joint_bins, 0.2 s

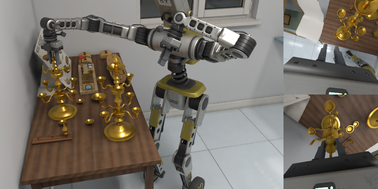R joints 114 61 -104 59 -83 102 165, 480 -501 1113, 0 0 -100, -22 98 0, 32. L joints 124 45 -78 129 -74 89 47, 338 96 1208, 44 -19 -88, -63 -77 -15, 24. Torso joints 440. Base. Camera 1382 758 1743, -70 -52 -50, -59 81 -1

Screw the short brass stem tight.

125 128 133 128 126 129 49 97 128 128 128 128 128 128 128 55 128 128 128 128
